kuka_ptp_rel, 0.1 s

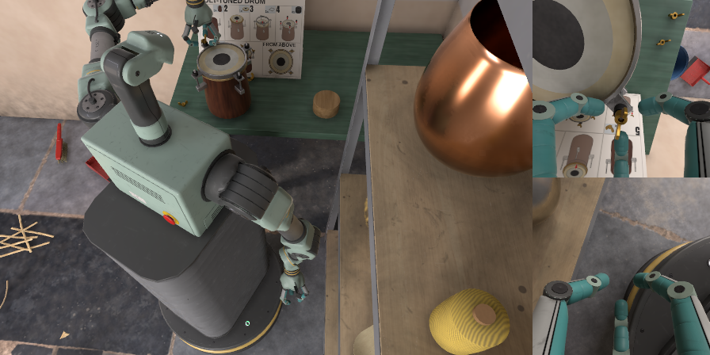R joints 17 19 -109 39 -134 46 117, 88 -314 333, -34 -25 -91, -28 95 -15, 36, tips 0 -26 146, 22 13 147, -22 13 147. L joints 98 48 -91 84 -125 117 148, 550 329 990, 0 0 -100, -88 48 0, 44, tips 0 30 133, 26 -15 133, -26 -15 132. Torso joints 338. Base. Camera -249 -478 1839, 43 31 -85, 53 -85 -4

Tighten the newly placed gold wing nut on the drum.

R: GRIP(35.8)
L: GRIP(43.7)
